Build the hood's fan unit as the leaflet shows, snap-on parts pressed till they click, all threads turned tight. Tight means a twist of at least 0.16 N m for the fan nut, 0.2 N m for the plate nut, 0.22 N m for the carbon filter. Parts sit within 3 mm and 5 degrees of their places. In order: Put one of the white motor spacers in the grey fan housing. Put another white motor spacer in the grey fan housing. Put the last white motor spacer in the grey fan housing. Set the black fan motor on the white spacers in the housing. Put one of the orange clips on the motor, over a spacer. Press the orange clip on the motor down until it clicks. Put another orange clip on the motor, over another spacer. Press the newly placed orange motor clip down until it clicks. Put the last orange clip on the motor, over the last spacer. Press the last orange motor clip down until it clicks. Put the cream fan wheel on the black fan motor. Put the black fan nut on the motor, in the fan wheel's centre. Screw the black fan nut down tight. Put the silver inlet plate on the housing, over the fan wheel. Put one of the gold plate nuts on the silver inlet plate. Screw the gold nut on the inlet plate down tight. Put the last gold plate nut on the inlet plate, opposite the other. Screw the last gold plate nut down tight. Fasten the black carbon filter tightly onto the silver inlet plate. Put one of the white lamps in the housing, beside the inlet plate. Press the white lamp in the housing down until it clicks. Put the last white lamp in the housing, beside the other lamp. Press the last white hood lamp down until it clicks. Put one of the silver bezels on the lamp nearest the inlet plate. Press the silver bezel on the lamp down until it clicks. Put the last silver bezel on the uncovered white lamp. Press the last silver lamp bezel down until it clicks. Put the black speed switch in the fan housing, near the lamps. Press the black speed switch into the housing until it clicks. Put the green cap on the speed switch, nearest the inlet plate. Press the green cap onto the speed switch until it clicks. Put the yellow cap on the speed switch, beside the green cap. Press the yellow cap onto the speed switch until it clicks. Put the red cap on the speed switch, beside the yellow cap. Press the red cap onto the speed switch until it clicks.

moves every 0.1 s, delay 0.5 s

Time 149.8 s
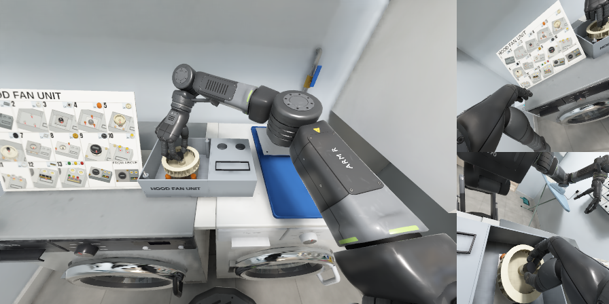C542 R465590340500600500453500412020t515529624i524563626m506563625r490542556l478542551e538545323 L378564256500600500525500403096t515512623i521394624m504394625r487393622l472396602e375561170 E480535

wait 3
R501499500
R501500500
R502502500
R502504500
hold
hold
R501499499
hold
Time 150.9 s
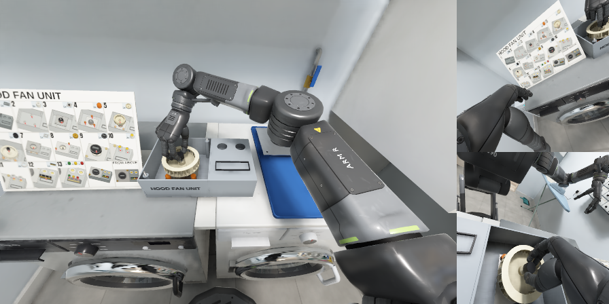C542 R465590340500600500453500412020t515529624i524563626m506563625r490542556l478542551e538545323 L378564256500600500525500403096t515512623i521394624m504394625r487393622l472396602e375561170 E480535

hold
R501500499t502514496i499493498m500495499
R501502499t502517494i499491497m500494498
R501503500m500493498
R501503500t502518495i498489497m500492498
R501501499500502500500t502517495m500492497r499501499l500500499
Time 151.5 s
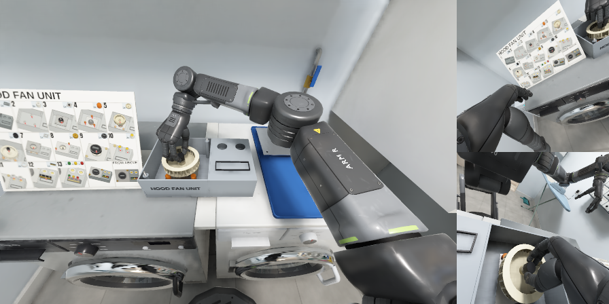C542 R465591340500600500453500412020t515529624i524563626m506563625r490542556l478542551e538546323 L378564256500600500525500403096t515512623i521394624m504394625r487393622l472396602e375561170 E480535

R501501499500507500500t502515495i498490497m500493497
R501501500500525500500t502518495m500493497
R501501500500544500500e548487503
R502500500500556500500
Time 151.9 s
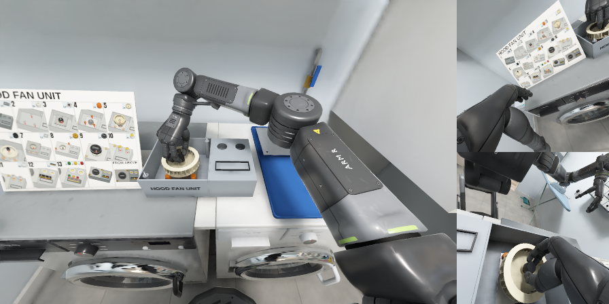C542 R465592340500600500453500412018t515530624i524563626m506563626r490542556l478542551e538546323 L378564256500600500525500403096t515512623i521394624m504394625r487393622l472396602e375561170 E480535

R502501500500558500500
R502501500500556500500e537466490 Le500501500
R502501500500553501500
R502501500500549501500e505445479
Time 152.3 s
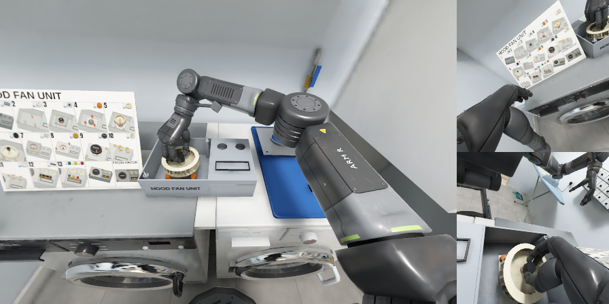C542 R465593340501600500423501436018t515530624i524562626m506563625r490543556l478542551e547545324 L378564256500600500525500403096t515512623i521394624m504394625r487393622l472396602e375561170 E480535

R501501500500545501500
R501501499500542500500e469433464
R501501499500540500500
R502501500500538499500
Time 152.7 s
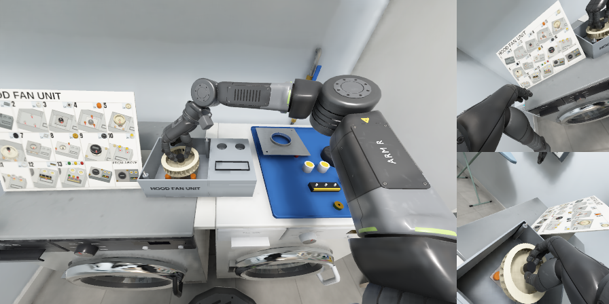C542 R465593340501600500400501495018t515530624i524563626m506563625r490543556l478542551e561532321 L378564256500600500525500403096t515512623i521394624m504394625r487393622l472396602e375562170 E480535

R502501500500538499500e447459455
R503501500501540499500e456476466
R503502500501546500500e467493483
R503502501501551500500e475507500
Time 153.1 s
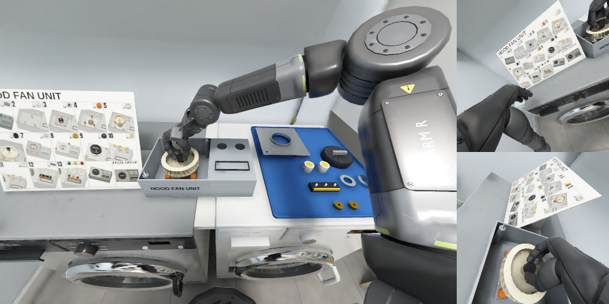C542 R465593340500600499413500550018t514530624i524562626m506563625r490543556l478542551e553508309 L378564256500600500525500403096t515512623i521394624m504394625r487393622l472396602e375562170 E480535

R502502501500556500500e477520513
R502501500500558499500e476531522
R501502500500560499500e473541527
R501501500500560499500t504517494m499491497e471549528
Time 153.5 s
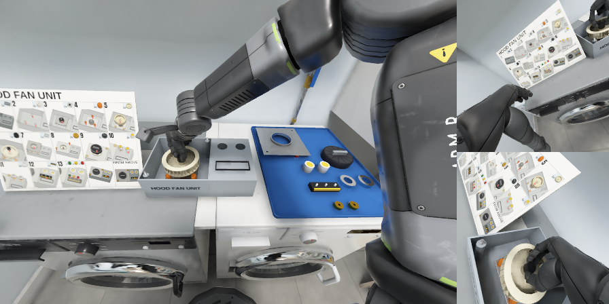C542 R465593340500600500451500587018t514530624i524563626m506564626r490543556l478542551e537497296 L378564256500600500525500403096t515512623i521394624m504394625r487393622l472396602e375562170 E480535

R502501499499560499500e471555526
R502502499499553499500e474553520
R503502499499534499500
R502501498
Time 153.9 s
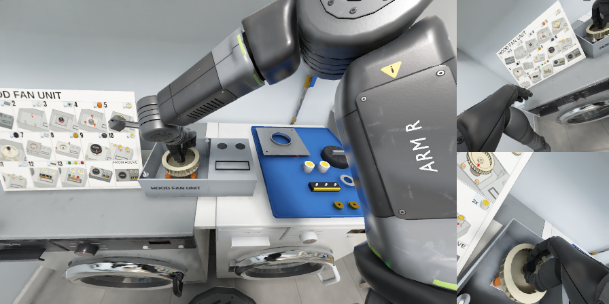C542 R465592341499600500523500597018t515530624i524563626m506564626r490543556l478542551e529507303 L378564256500600500525500403096t515512623i521394624m504394625r487393622l472396602e375561170 E480535

Rt501518495i498490497m500493498
hold
R502501499t500516495i498491497m500494498
Rt500507498i499496499m500497499e500506503
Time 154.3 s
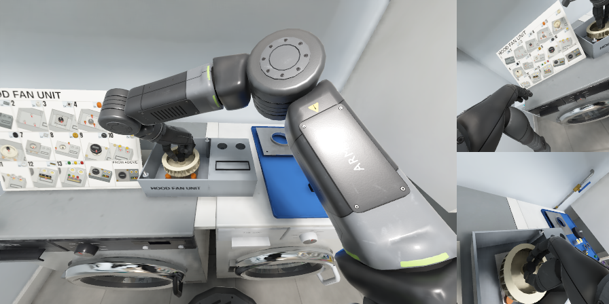C542 R465593340500600500579500562018t516530624i524562626m505563625r490543556l478542551e521525310 L378564256500600500525500403096t515512623i521394624m504394625r487393622l472396602e376561170 E480535

R502501499500499500500t501500500i500501500m500500499
R502501499500483500500t500499500m500501500e514505509
R502501499499461500500t500499500i500502500m500502500
R503500499499445500500t500498500i500502500m500503500
R503498499500439500500t500498500i500502500e552489511
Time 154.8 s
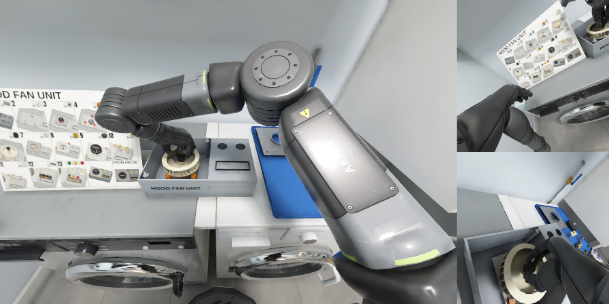C542 R465593340500600500580500560018t517530624i524563626m505562626r490543556l478542551e520525311 L378564256500600500525500403096t515512623i521394624m504394625r487393622l472396602e375561170 E480535

R502498499500438500500
R501497500500438501500t499499500i500502500m500502500r500499501l500499501e557501510
R501498500500438501500t499500500r500499502
R502498500500440501500l500499501
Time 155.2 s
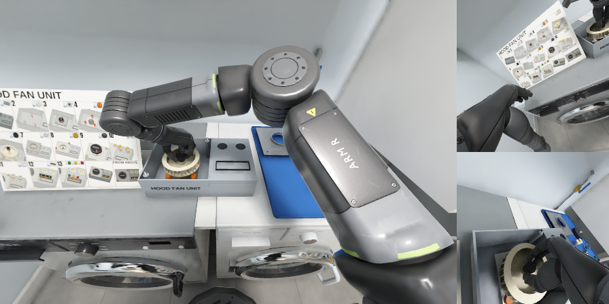C542 R466593340500600500557500582022t517528624i524565626m505564626r490543556l478542551e530525315 L378564256500600500525500403096t515512623i521394624m504394625r487393622l472396602e376561170 E480535

R502499500500445501500t499501500m501500500r500499505l501498505e542518506
R501499501500450501500l501499504
R501498502500454501500
R501498501500456501500r500500502l500500502
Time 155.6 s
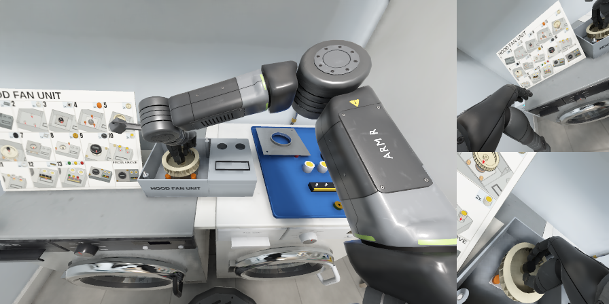C542 R466593340501600500479501598027t517526624i524567626m505567625r490543556l478541551e551525319 L378564256500600500525500403096t515512623i521394624m504394625r487393622l472396602e375561170 E480535

R501498501499457501500r500500502
R500499501499456501500t499500500r500500502
R500499501500453500500r500500502l501500502
R501500501500450500500
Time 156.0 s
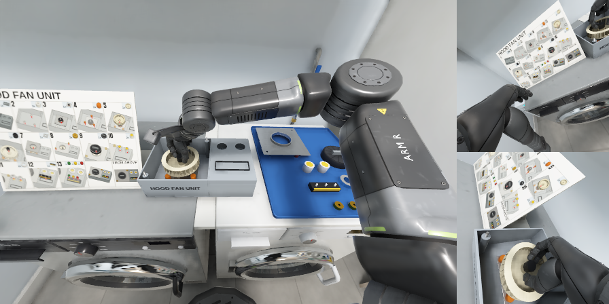C542 R466593340501600500419501559027t516527624i524568626m506568625r490541561l478540555e564533321 L378564256500600500525500403096t515512623i521394624m504394625r487393622l472396602e375562170 E480535

R501499500500446500500r500500502
R500499500500443500500r500499501l500500501
R500499499500440501500r500499501e438508499
R500500499500438500500i500498500m500499500
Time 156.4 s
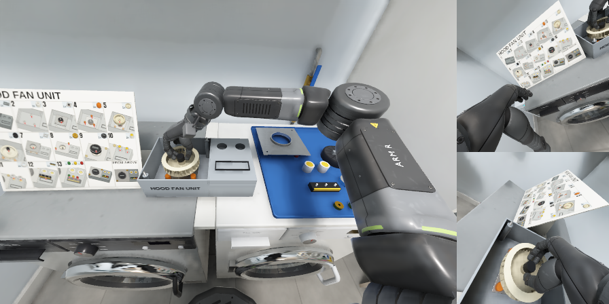C542 R465592340500600500400500505026t515527624i524568626m506568625r490541563l478539557e564545324 L378564256500600500525500403096t515512623i521394624m504394625r487393622l472396602e375562170 E480535

R500499499500452500500t500505500i500493500m500495500
R500499498500473500500m500495500
Rt500501500i499498499m500498500
R503499500t500504499i499497499m500499499
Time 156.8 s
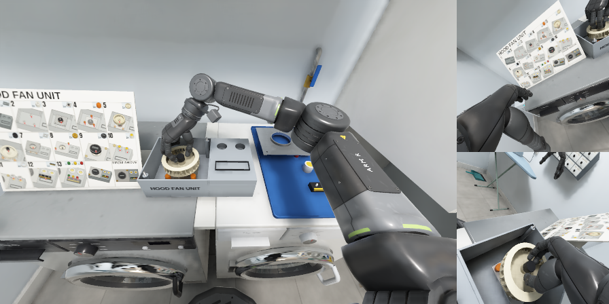C542 R465592341500600500429500430026t515527624i524568626m506568625r490541566l478539559e547553325 L378564256500600500525500403096t515512623i521394624m504394625r487393622l472396602e375562170 E480535

R503499500501515499500t501509497i499496498m500498498r500500497l501500498
R502499500501537499500t501512497i499494498m500496498e544498509
R503499500501555500500t501510497r500500497l501501497
R503498500500562500500r500500497
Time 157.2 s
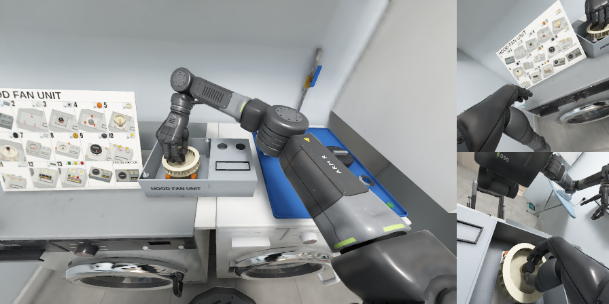C542 R465592340500600499466499406021t515528625i524564626m506563626r490540566l478539559e533553323 L378564256500600500525500403096t515512623i521394624m504394625r487393622l472396602e376562170 E480535

R502498499500560501500m499495498l501500498e556487500
R501498499500556501500t503509498i499493498r500500497l500500498e544473495
R502498499500552501500l500500498
R502497499500548501500r500501497l500500498e519463491
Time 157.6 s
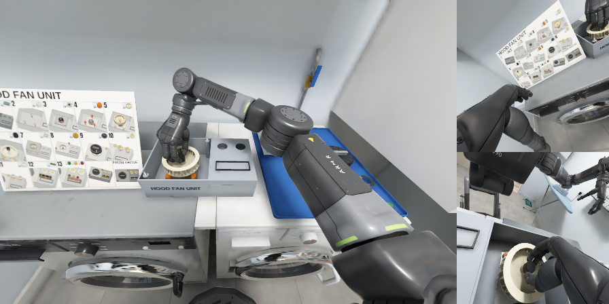C542 R466593341501600500440501420019t514530624i524564625m507564625r490540563l479539557e546553325 L378564256500600500525500403096t515512623i521394624m504394625r487393622l472396602e376561170 E480535

R502498499501545501500
R501498499501543501500r500501498l500501498
R501498498501544501500
R501498498500544500500e485482496
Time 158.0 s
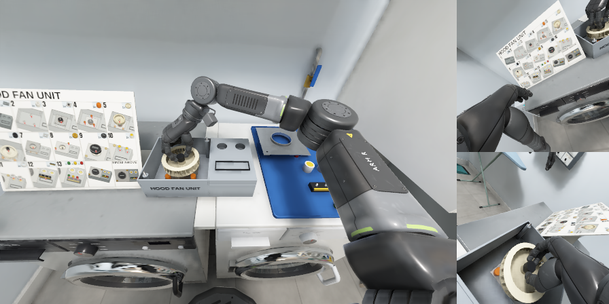C542 R465593341501600500400501492019t514530624i524564625m506564625r490540560l479540554e563545324 L378564256500600500525500403096t515512623i521394624m504394625r487393622l472396602e375562170 E480535

R502498499500547500500m500496499r500501499l500501499e478491499
R501498499500552500500
R501499499501557500500
R500498499501560500500e446484491
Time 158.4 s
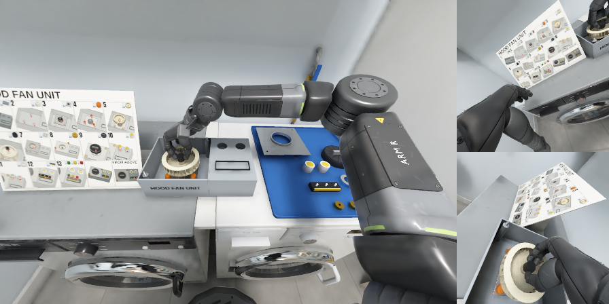C542 R466593340501600500409501543019t515530624i524564625m506564625r490541557l478541552e564532320 L378564256500600500525500403096t515512623i521394624m504394625r487393622l472396602e375561170 E480535

R500499499501561500500
R501499499500562499500
R501499499500562499500e442506488
R501499499500563499500
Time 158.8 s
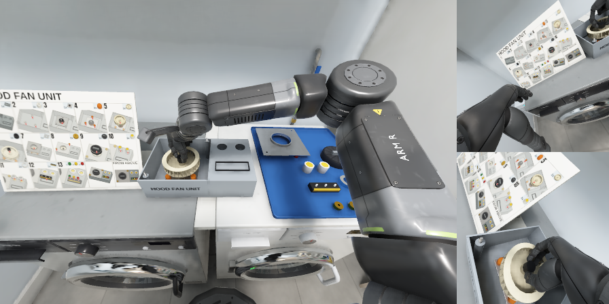C542 R466593340500600499454501589019t515530624i524564625m506563625r490542556l478542551e553528320 L378564256500600500525500403096t515512623i521394624m504394625r487393622l472396602e375562170 E480535

R500499499500552500500t501505498i499496499m500498499
R501499499500529500500t500501500i500499500m500499500
R502499499500499500500t500499500i500501500m500501500e498497498
R502499499500469500500t500499500i500502500m500502500e521487503
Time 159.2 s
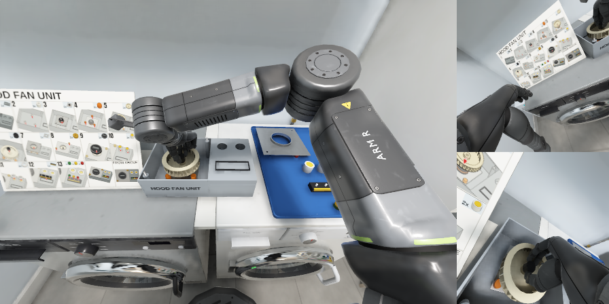C542 R466593340500600500533500595019t515530624i524564625m506563625r490542556l478542551e532527316 L378564256500600500525500403096t515512623i521394624m504394625r487393622l472396602e375562170 E480535

R502498500500449500500t500498500i500502500m500502500
R502498500500440500500m500502500
R502499500500439500500t500499500m500501500e553495511
R502499500500438501500i500501500r500499502l501498502
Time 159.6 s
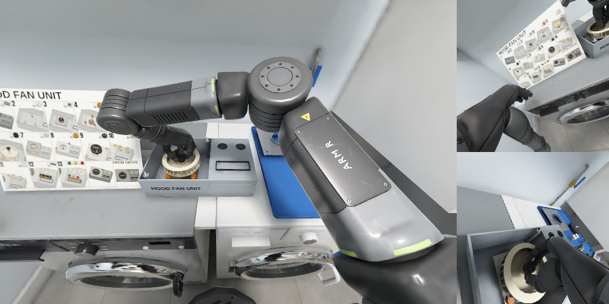C542 R466593340500600500579500562021t514529624i525564626m506564625r490542556l478542551e523530314 L378564256500600500525500403096t515512623i521394624m504394625r487393622l472396602e376561170 E480535

R501499500499438501500i499501500m500501500r500498506l500499503e556507509
R501498500499438501500l500498506
R501498500500441501500m501501500l500499504e544515505
R502499500500447501500r500500502
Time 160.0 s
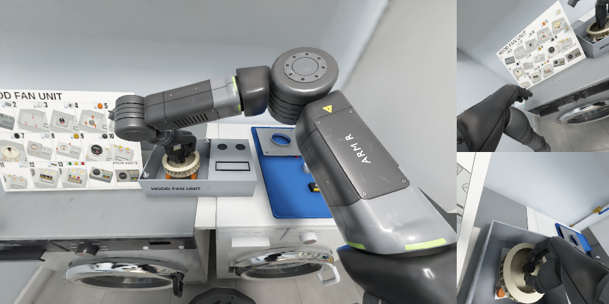C542 R466593340501600500525500597025t514527624i525566626m506566625r490542556l478542551e539526318 L378564256500600500525500403096t515512623i521394624m504394625r487393622l472396602e375562170 E480535

R501499501500453501500r500500502l501500502e524517504
R501500501500456501500r500500502
R500499501500457501500r500500502e508521505
R501499501499458501500r500500502l500500501
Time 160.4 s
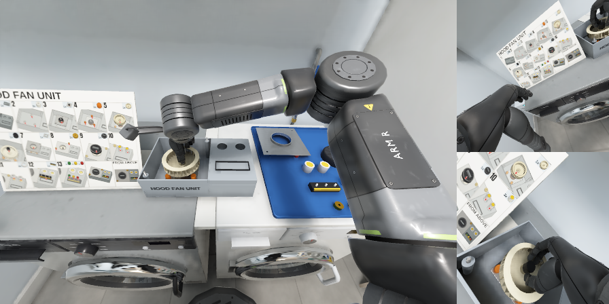C542 R466593340501600499438501579026t514527624i524567626m506567625r490540562l478539556e559530321 L378564256500600500525500403096t515512623i521394624m504394625r487393622l472396602e375562170 E480535

R500499501499455501500t501500500
R500499501500452501500
R500499500500448501500l500500501e469524506
R501499500500444500500
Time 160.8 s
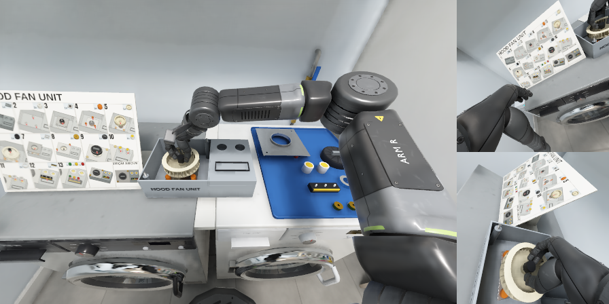C542 R466593341501600500405501530026t514527624i524568626m507567625r490540565l479539558e566538322 L378565256500600500525500403096t515512623i521394624m504394625r487393622l472396602e375562170 E480535

R500499499500440500500
R500500499500438500500
R500500499500446500500e436500489
R501499499500467500500
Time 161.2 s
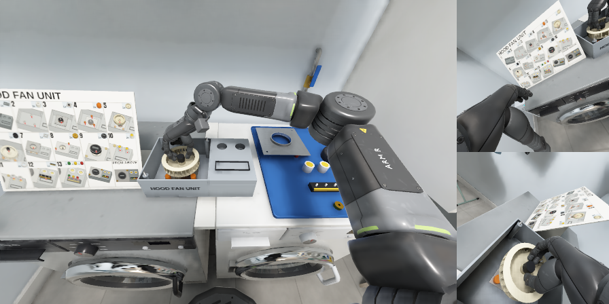C542 R465593341500600500403500476026t515527624i524568626m507567625r490540566l479539559e559549325 L378564256500600500525500403096t515512623i521394624m504394625r487393622l472396602e375562170 E480535

hold
hold
hold
hold
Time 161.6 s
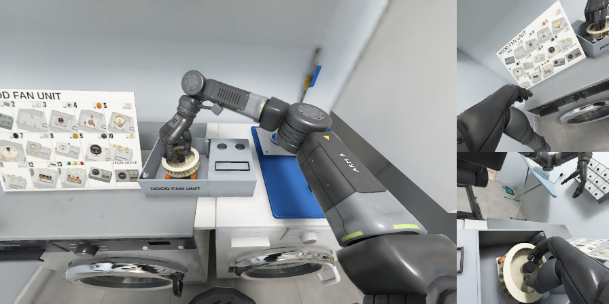C542 R465593341500600499448499415026t515527624i524568626m507567625r490540566l478539560e536553324 L378564256500600500525500403096t515512623i521394624m504394625r487393622l472396602e375562170 E480535

hold
hold
R501499500501500500500
hold
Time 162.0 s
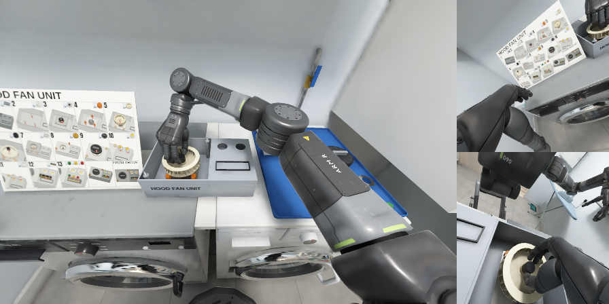C542 R465593340500600499465499406026t515527624i524568626m507567625r490540566l478539560e533552323 L378564256500600500525500403096t515512623i521394624m504394625r487393622l472396602e375562170 E480535

hold
hold
R501499499500499500500t500504500i500495500m500496500
R501499499500498500500i500494500
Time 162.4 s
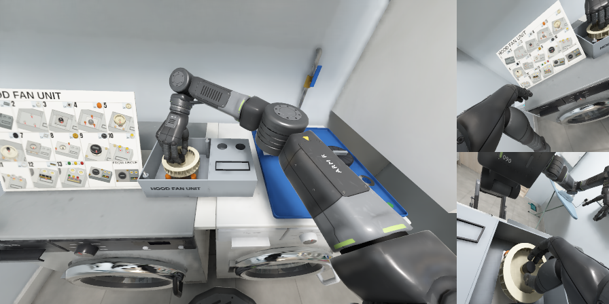C542 R465593340500600499465499406026t515527624i524568626m507567625r490540566l478539560e533552322 L378564256500600500525500403096t515512623i521394624m504394625r487393622l472396602e375562170 E480535

R501499499500499500500t500504500m500495500
R501499500500504500500t500501500i500497499m499500500
R501500500500524500500t500506498i499496498m500498499r500500499l500500499
R502500501500545500500t501511497i499494498m500497498r500500497l501500497
R503499500500559501500t501511497m500496498e568496509
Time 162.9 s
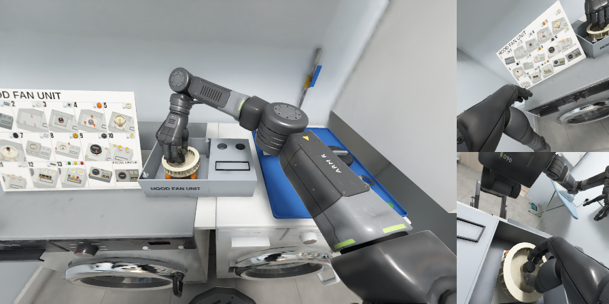C542 R465593341500600500466500406022t515529624i524565626m507565625r490540566l478539560e532551322 L378564256500600500525500403096t515512623i521394624m504394625r487393622l472396602e375562170 E480535

R503498500500561501500i499493498r500500497l501501497
R502498499500558501500r500500497e552479497
R501498498500555501500t503508498r500500497l500500498e539469493
R501498498500550501500t503509498r500500497l500500498
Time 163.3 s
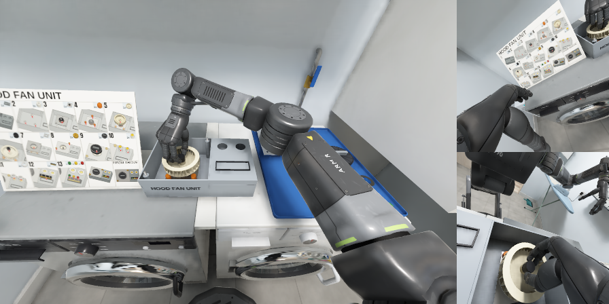C542 R465593341501600500441501419019t514530624i524564625m506564625r490540565l479539559e542552325 L378564256500600500525500403096t515512623i521394624m504394625r487393622l472396602e376562170 E480535

R502498498500546501500e514458489
R501498499500543501500r500501497l500501498
R501498498501543500500
R501498498501543500500
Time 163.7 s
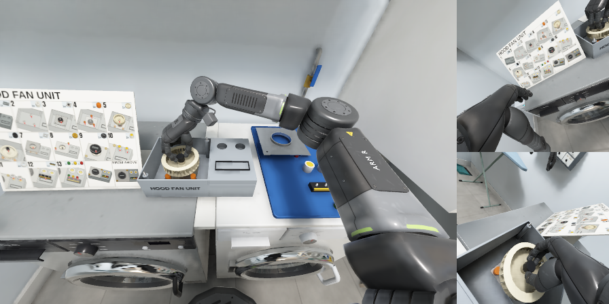C542 R465593341501600500401501483019t514530624i524564625m506564625r490540561l479540555e561545324 L378564256500600500525500403096t515512623i521394624m504394625r487393622l472396602e375562170 E480535

R501498498501543500500r499501499l500501498e482486496
R501498499500547500500
R501499499500554500500
R501498499501559500500t504509497i498493498r500501499
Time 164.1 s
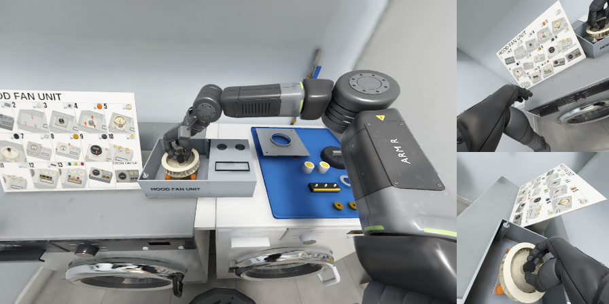C542 R465594341501600499409501542019t514530624i524564625m506564625r491541558l479541553e564530320 L378565256500600500525500403096t515512623i521394624m504394625r487393622l472396602e375562170 E480535

R500498499501561499500e443487489
R500498499501562499500
R500498499500562499500e440501487
R501499499500562499500
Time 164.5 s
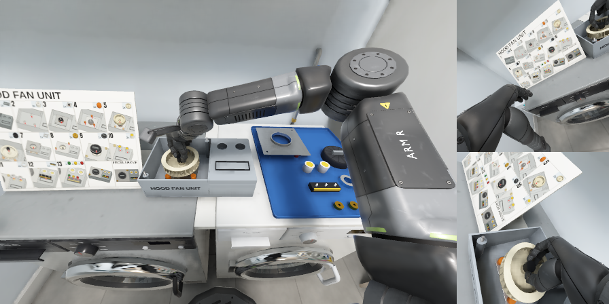C542 R465593340500600499451501587019t515530624i525564625m506564625r490542557l478542551e555524318 L378564256500600500525500403096t515512623i521394624m504394625r487393622l472396602e375562170 E480535

R500498500500562499500t502509498i499494498r500501500
R500498499500546499500t501504499i500497499m500499499e464525497
Rt500499500i500501500m500501500r500499500
R502499499499490499500i500501500m500501500r500499500
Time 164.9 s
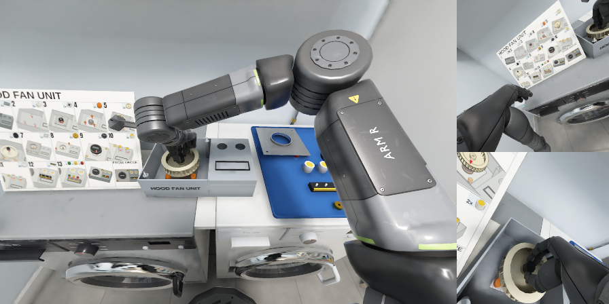C542 R465593340499600500539501592019t515530624i524564625m506563624r490542556l478542551e535522314 L378564256500600500525500403096t515512623i521394624m504394625r487393622l472396602e375562170 E480535

R502498499500462499500t501498500i500502500m500501500
R503498499500445500500m500501500e543495514
R502498499500438500500
R502499500499438500500
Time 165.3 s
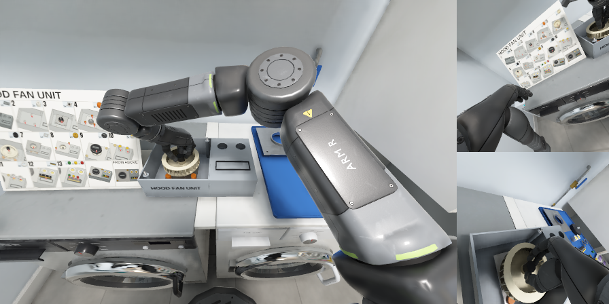C542 R465592340500600500579500562021t515529624i524565625m506564624r490543556l478542551e522528313 L379564256500600500525500403096t515512623i521394624m504394625r487393622l472396602e376561170 E480535

R502500500500439500500e555506511
R502499500500439501500
R501499500500438501500e553516507
R501499500499443501500
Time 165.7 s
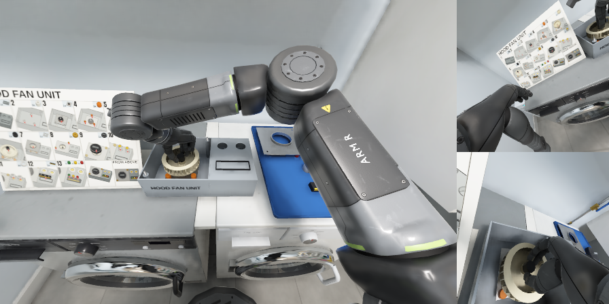C542 R465593340501600500518500598024t516527624i524567625m506566625r490542556l478542551e536527317 L378564256500600500525500403096t515512623i521394624m504394625r487393622l472396602e375561170 E480535

R501499500499448501500
R501499501499453501500e521521504
R501499501500456501500
R501499501500456501500m500499500e503522505
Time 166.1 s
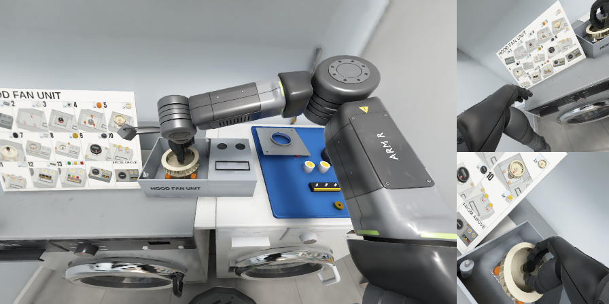C542 R465593340501600500449500586024t516527624i524567625m506566625r490542556l478542551e556531321 L378564256500600500525500403096t515512623i521394624m504394625r487393622l472396602e375562170 E480535

R501499500500455501500
R501499501500453500500
R501500500500450500500m500499499e474524506
R500500500500445500500
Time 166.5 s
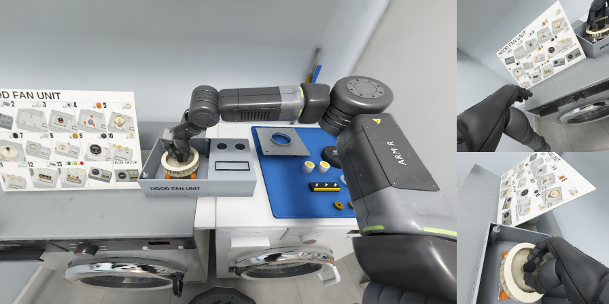C542 R465593340501600500407501537025t516527624i524567625m506566625r490542556l478542551e565539322 L378564256500600500525500403096t515512623i521394624m504394625r487393622l472396602e375562170 E480535

R500499499500441500500
R500500499500439500500
R500499499500440500500t499500501i499498500m500500501r500499507l501498506e430501490
R501499499500456500500t499503501i499495500m500502501r500498510l501497509
